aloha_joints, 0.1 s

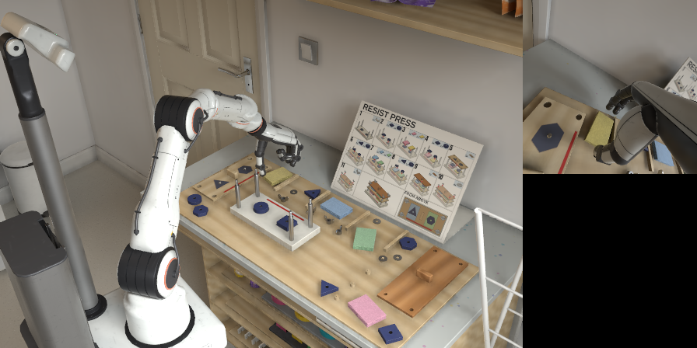R joints -36 36 85 -51 41 56, 691 374 60, 0 0 -100, 100 -4 0, 89, tips 21 11 176, 34 121 178, 9 122 178, -14 57 94, -30 56 84. Torso joints 495. Base. Camera -289 -1033 1185, 45 69 -56, 82 -58 -5
[-0.623, 0.624, 1.487, -0.883, 0.710, 0.981, 0.65, 0.021, 0.011, 0.176, 0.034, 0.121, 0.178, 0.009, 0.122, 0.178, -0.014, 0.057, 0.094, -0.030, 0.056, 0.084, 0.495, 0.000, 0.000, 0.000]

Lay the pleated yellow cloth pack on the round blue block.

[-0.623, 0.633, 1.494, -0.893, 0.696, 1.003, 0.66, 0.021, 0.011, 0.176, 0.034, 0.121, 0.178, 0.009, 0.122, 0.178, -0.014, 0.057, 0.094, -0.030, 0.056, 0.084, 0.495, 0.000, 0.000, 0.000]
